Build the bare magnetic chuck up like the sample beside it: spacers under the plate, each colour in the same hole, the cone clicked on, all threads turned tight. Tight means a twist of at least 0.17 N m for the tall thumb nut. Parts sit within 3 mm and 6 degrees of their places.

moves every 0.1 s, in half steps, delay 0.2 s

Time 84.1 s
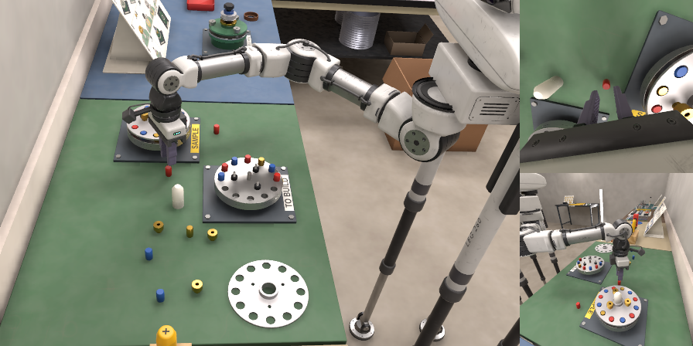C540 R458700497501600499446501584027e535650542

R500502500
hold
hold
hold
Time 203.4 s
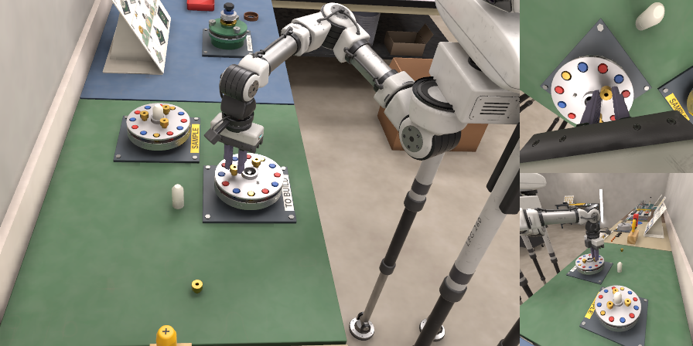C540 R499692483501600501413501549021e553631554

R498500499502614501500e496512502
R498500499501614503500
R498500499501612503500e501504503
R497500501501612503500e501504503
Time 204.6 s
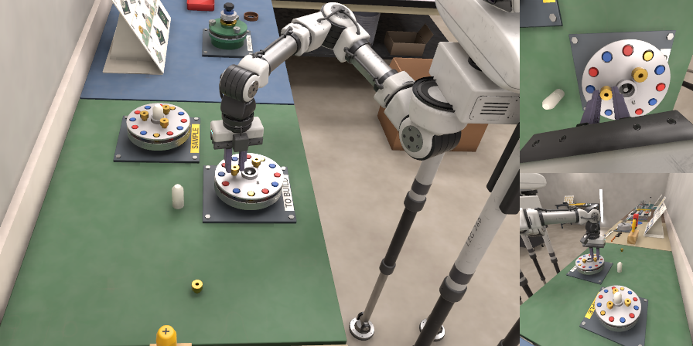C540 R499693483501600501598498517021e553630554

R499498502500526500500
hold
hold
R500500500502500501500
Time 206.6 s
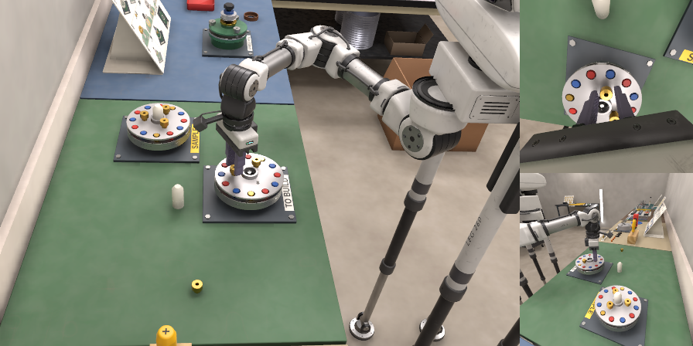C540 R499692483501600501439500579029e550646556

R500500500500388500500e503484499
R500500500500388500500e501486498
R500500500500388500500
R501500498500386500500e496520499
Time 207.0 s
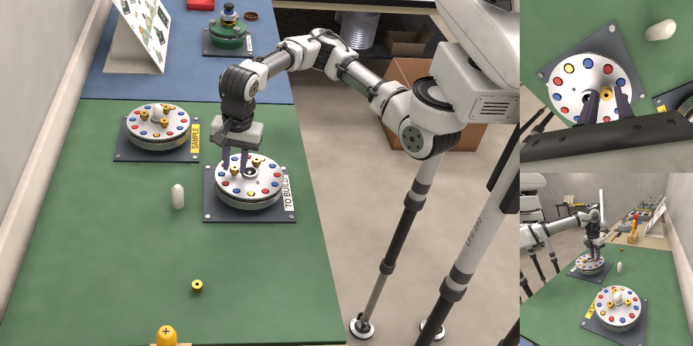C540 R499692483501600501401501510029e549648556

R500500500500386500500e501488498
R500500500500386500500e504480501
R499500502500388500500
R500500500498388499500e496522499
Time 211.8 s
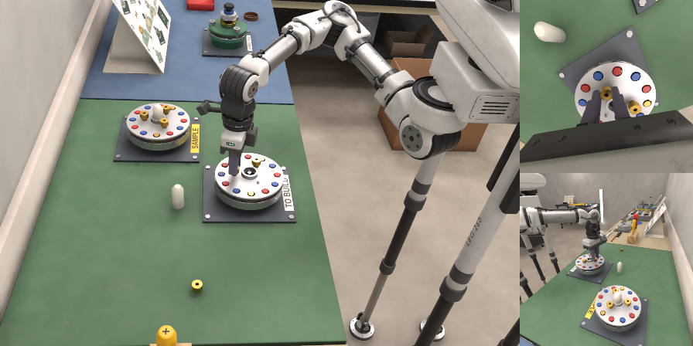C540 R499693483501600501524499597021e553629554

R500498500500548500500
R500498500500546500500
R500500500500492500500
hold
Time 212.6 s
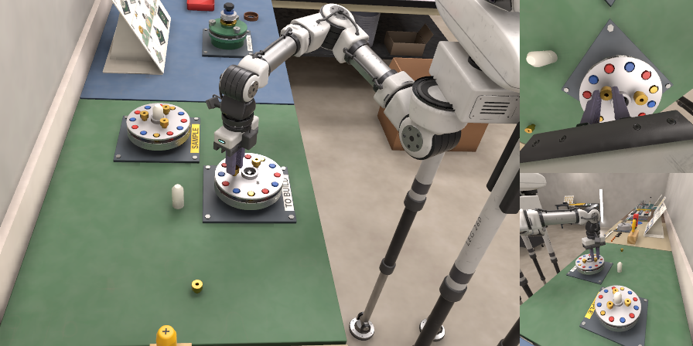C540 R499693483501600501554499584021e553631555

R500500500500572500500e503482495
R500500500500558500500
hold
hold
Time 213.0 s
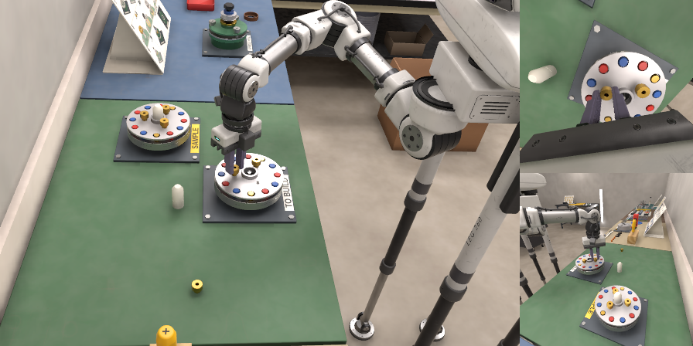C540 R499693483501600501577498564021e553629554

hold
R500500500500502500513
hold
hold
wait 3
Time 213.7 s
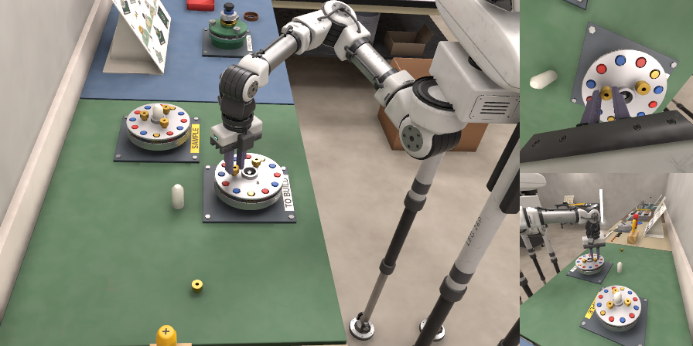C540 R499693483502600500579498562023e554629554

hold
hold
R500486500
R499472494500496500500
R496462481500486500500
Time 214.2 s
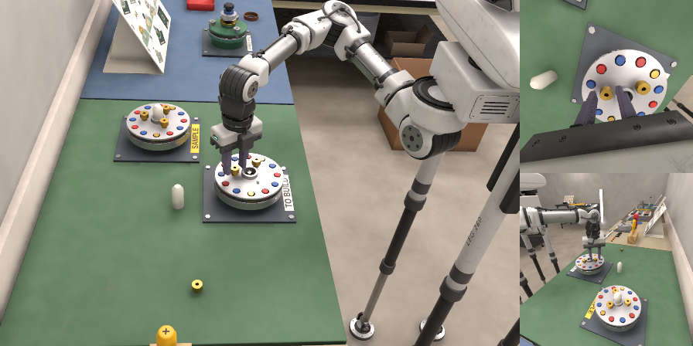C540 R499693483502600500579498561034e554629554

R491462460500470500500
R487478433500450500500
R483500411500434500500
R480514402500428500500
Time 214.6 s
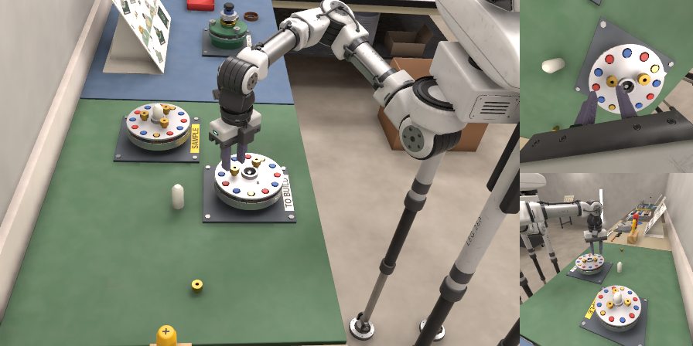C540 R498685478501600501569499572034e551627551

R479518399500426500500e432520429
R481518400500424500500
R481516400499424502500
R480516402499424502500
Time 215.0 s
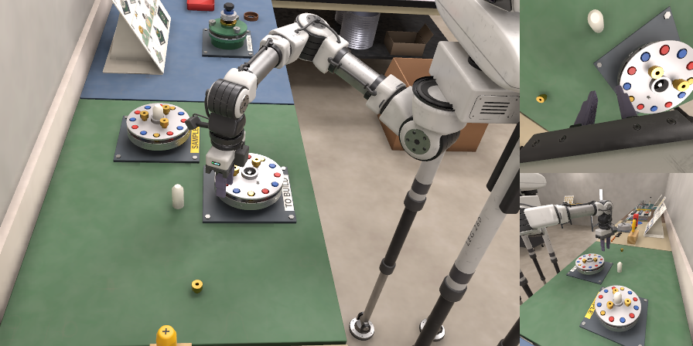C540 R494688457502600501523499597034e537632538

R480516402500424500500e453522417
R481518400500424500500e457520410
R479518399499424502500e463520409
R478518400497424501500e468522408
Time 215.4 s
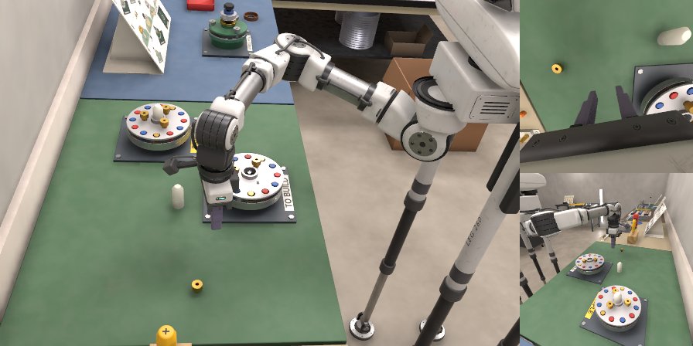C540 R490691437501600501468499595034e525637521

R480518404497428501500
R485524422499442502500
R491528446499458502500
R493526471500476500500
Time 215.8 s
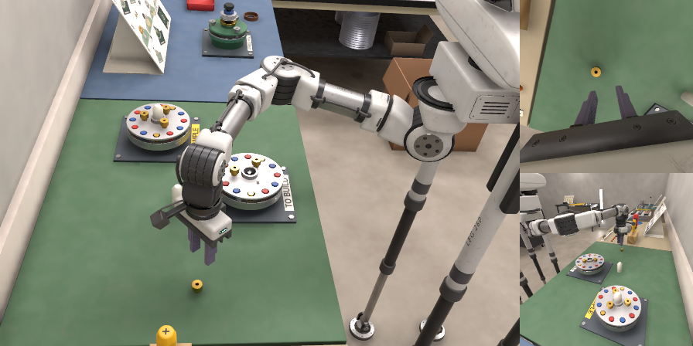C540 R486695416501600500425501566034e518642502

R496522488500490500500
R498516499
R499510502
hold
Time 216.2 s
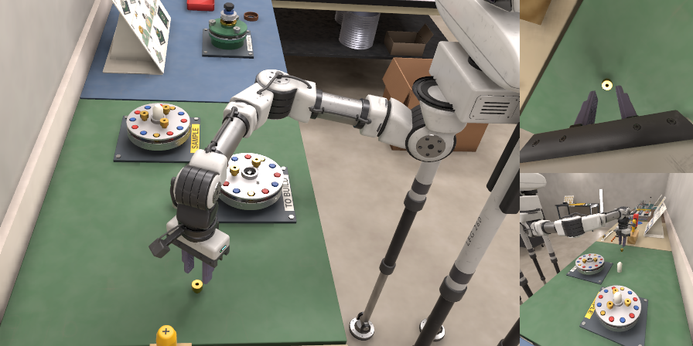C540 R484700411501600501415501553034e516646494

hold
hold
R500508500
R500518500
R500530500e498508499
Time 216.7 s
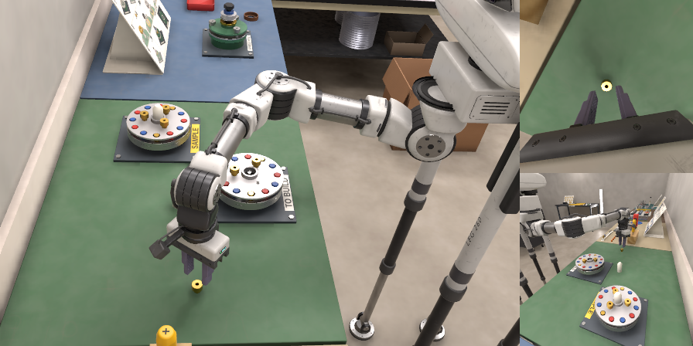C540 R484701411501600500416501554034e516646494

R500536500
R500530500
R500520500
R499510502
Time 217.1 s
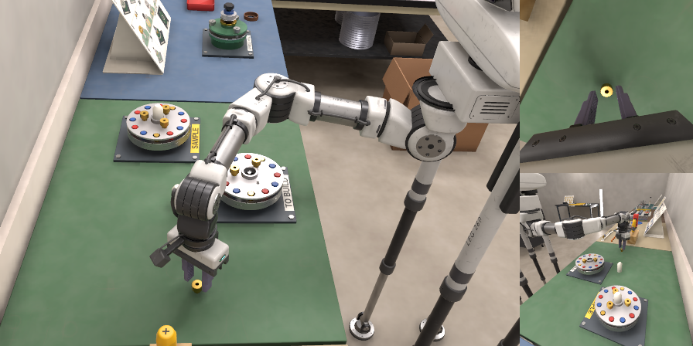C540 R484707411501600501416501554034e516648494

hold
R500500500
R501498498500500500466
hold
R500500500
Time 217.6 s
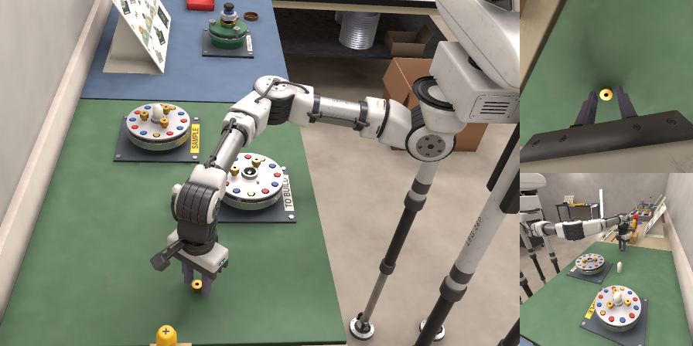C540 R484709411501600500416501554034e516650495

hold
hold
hold
hold
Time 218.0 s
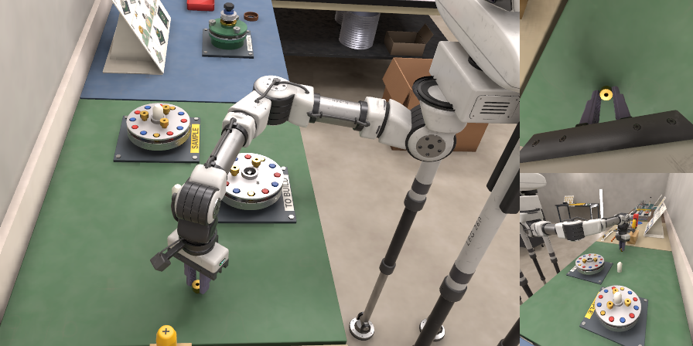C540 R484709411501600500416501554022e516650495

hold
R499488502500498500500
R501474506500496500500
R508454517500486500500
R517444536500472500500e508468537
R527450560500452500500e513474562
R535464580500436500500e518484580
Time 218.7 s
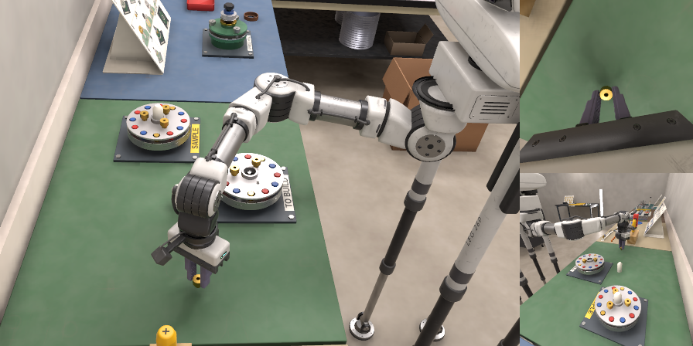C540 R485704412501600500413501550022e516648496

R538474589500428500500e525494592
R541478593501426498500e531496594
R541480593501426498500
R541478593501424498500
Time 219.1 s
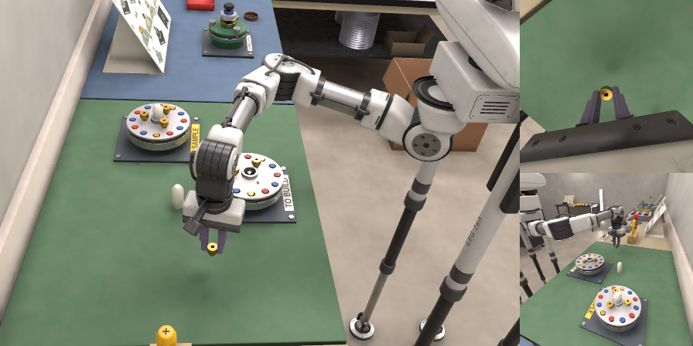C540 R491696427500600500401500510022e520644512

R541478593501424498500
R541478593501426498500e547510583
R541480593500426500500e556504584
R539480592500426500500e567478582
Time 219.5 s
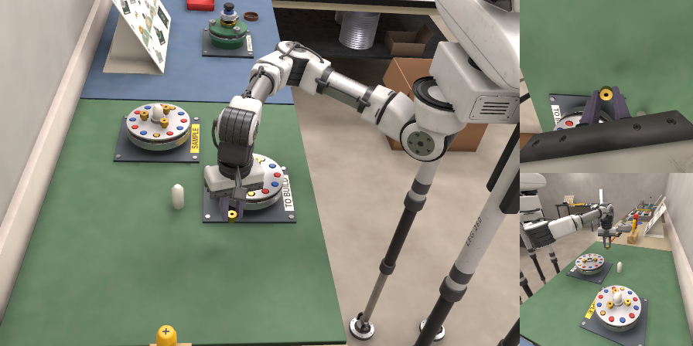C540 R500691447500600500410500457022e528646531

R539478592501426498500e569482576
R537480588501430498500e570484567
R529496568501446498500e562484554
R519510547500462500500e544494535
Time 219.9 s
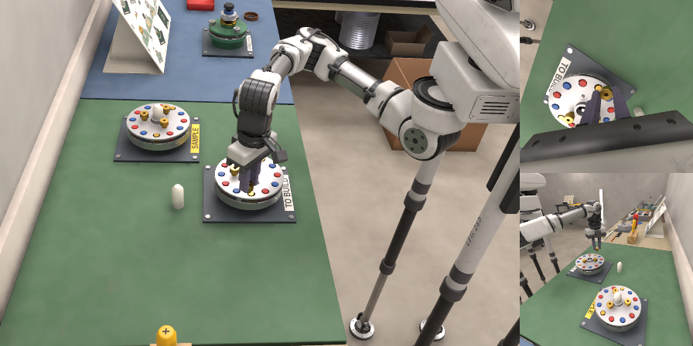C540 R508687466500600500444500417022e541643548

R510518524500480500500
R503520509500492500500
R501514503
R500508500
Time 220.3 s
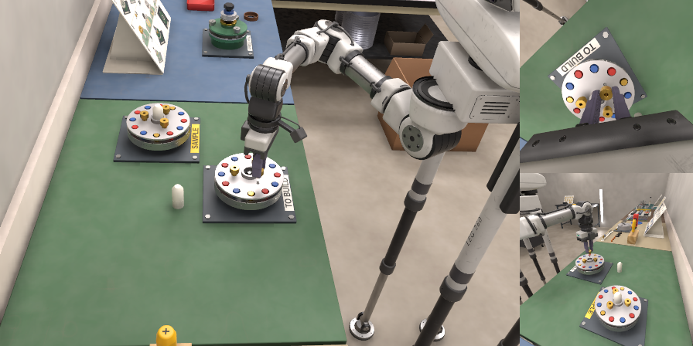C540 R513688477500600500471500404022e551643557

hold
hold
hold
hold
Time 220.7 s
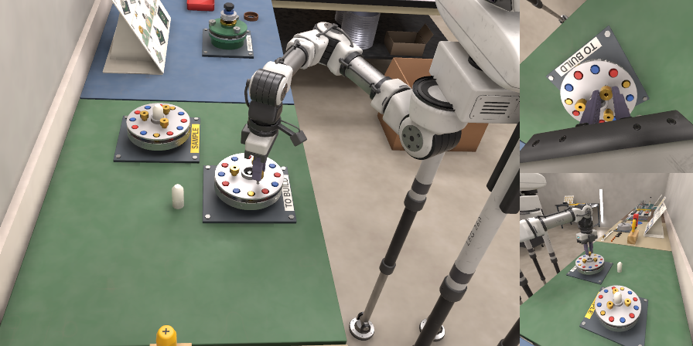C540 R513690477500600501472501404022e551644557

R500502500
R500506500
R500510500
R500510500
R500508500
hold
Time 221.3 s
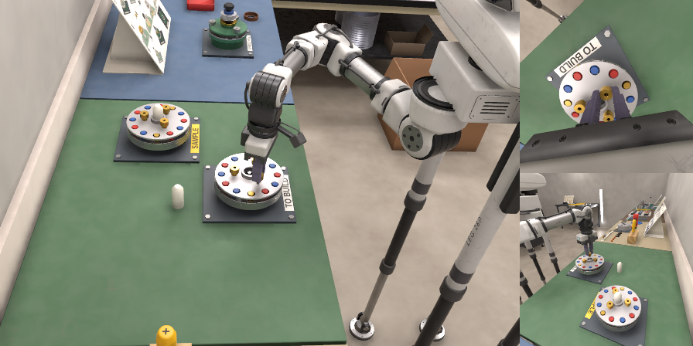C540 R513691477501600501472501404022e551645557

hold
R500502500500544500500e504486501
R502502501500590500500
R502502501500612500500e510466500
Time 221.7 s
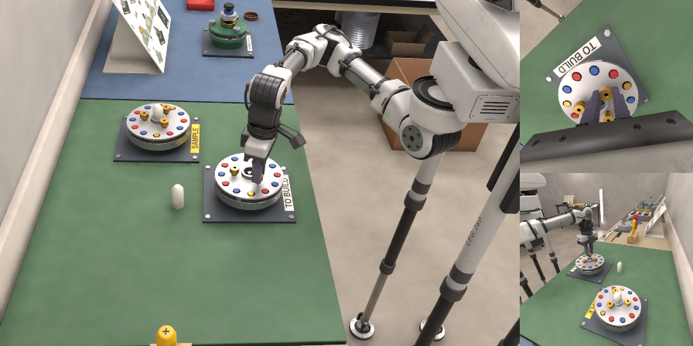C540 R513692477500600501469501405022e551645557

R500502500500612500500
R500502500500612500500e509462497
R500502500500614500500
R500502500500614500500e512460496
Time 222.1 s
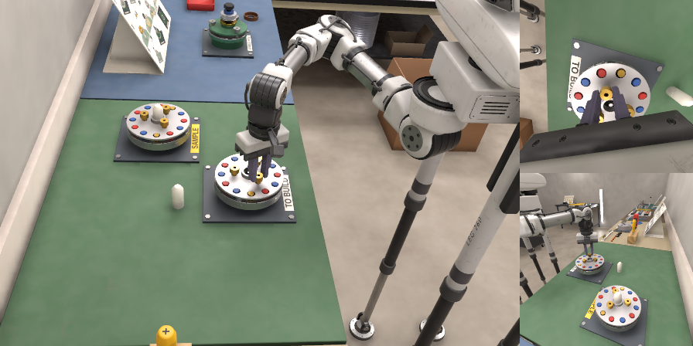C540 R513692477500600501411501455022e553639557

R500502500500612500500
R500502500500612500500e512458493
R500502500500614500500e504486498
R500502500500614500500
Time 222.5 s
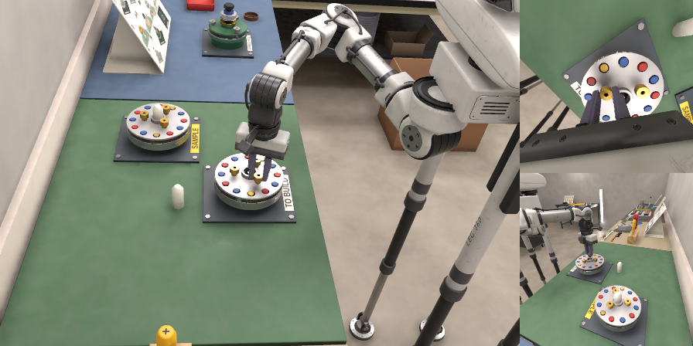C540 R513692477501600501406500534022e555632556

R500502500500612500500e499506502
R500502500500612500500e499504502
R500502500500614500500e500500500
R500502500500614500500e497506501
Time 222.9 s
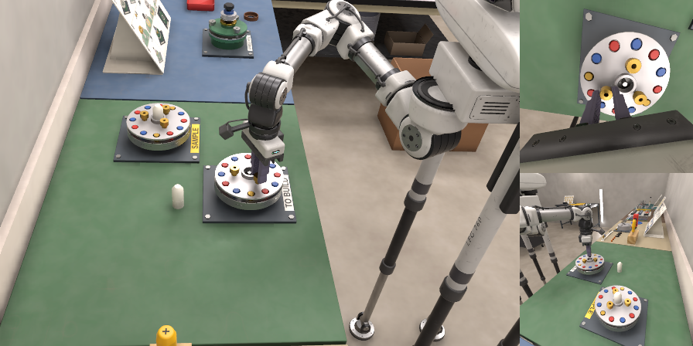C540 R513692477501600501461500592022e556629556

R500502500500612500500
R500502500500612500500e497508501
R500502500500614500500
R500502500500614500500e499506502
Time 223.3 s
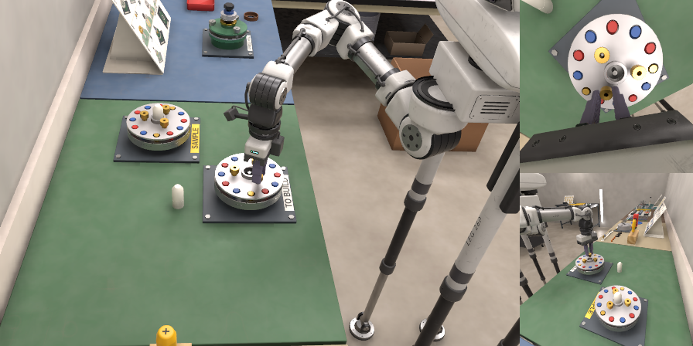C540 R513692477501600500540499592022e556629556

R500502500500612500500e499504502
R499502502500612500500
R499502502500606500510
R499502502500568500507
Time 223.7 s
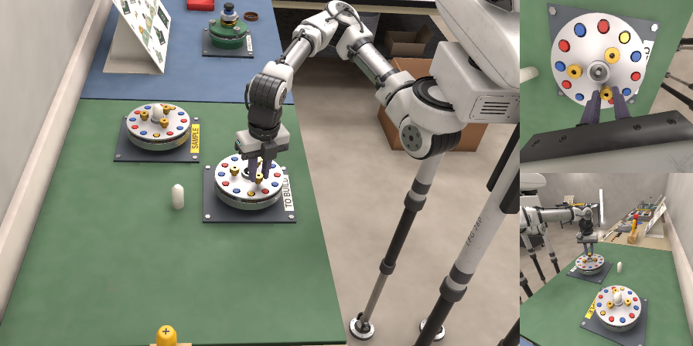C540 R513692477501600500594499534022e555630556

R499502502500526500500
hold
hold
hold
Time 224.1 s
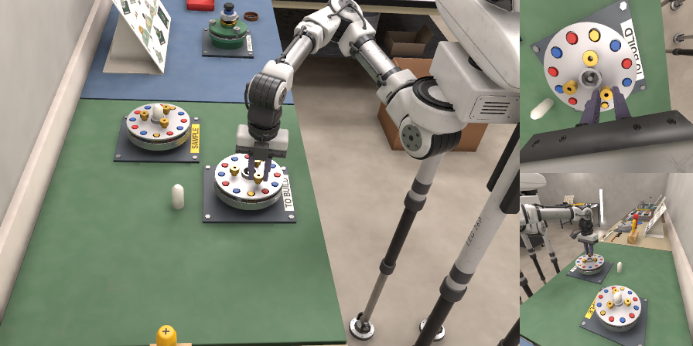C540 R513692477501600500600499493030e557626555

R501498498500492500500
R501498498500454500500
R500500500500414500500e491528506
R500500500500392500500
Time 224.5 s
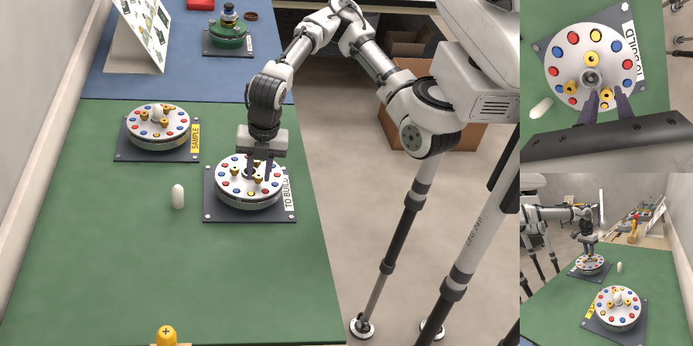C540 R513692477501600500600499499029e557626555

R500500500500388500500
R500500500500386500500e489538505
R500500500500388500500
R500498500502388501500
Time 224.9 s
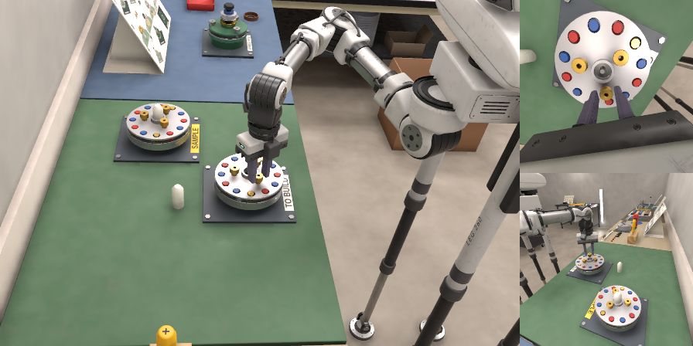C540 R513692477501600500573499569029e554634557

R500500500500388500500e492530502
R500500500500386500500
R500498500500386500500
R500500500500386500500e491532499
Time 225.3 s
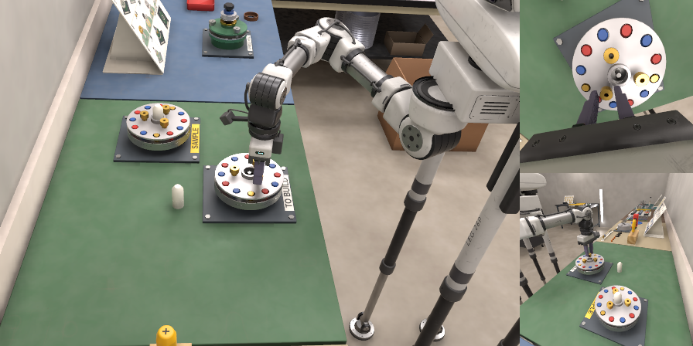C540 R513692477501600500500500600029e552641557

R500500500500388500500
R500500500500388500500e498502499
R500500500500388500500e501488498
R502500501502388501500
